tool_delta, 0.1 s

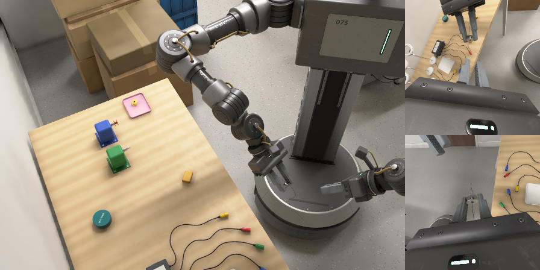R 202 1156 663, 53 68 -51, -68 -1 -73, 24. L 309 1106 616, -72 66 22, 65 52 55, 13. Camera 1383, -3 81 59, 100 3 0

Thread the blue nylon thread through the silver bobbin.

R470512476488501510492 L500500500
